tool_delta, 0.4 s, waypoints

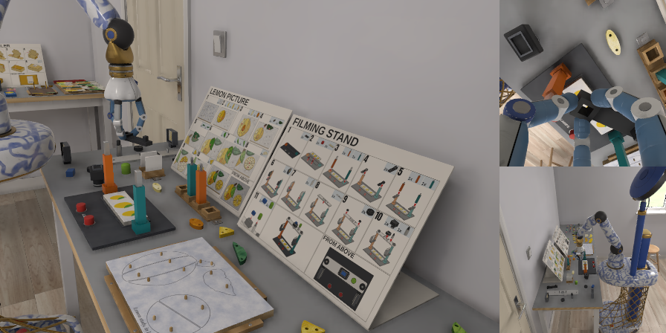R -321 298 1079, 1 100 0, 84 -1 -54, 19, tips 0 -14 145, 17 9 146, -17 9 146. Base. Camera 476, 1 33 94, 100 -4 0

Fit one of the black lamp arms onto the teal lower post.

R462553489499500578485t500514493i476490486m525490486 B500500500
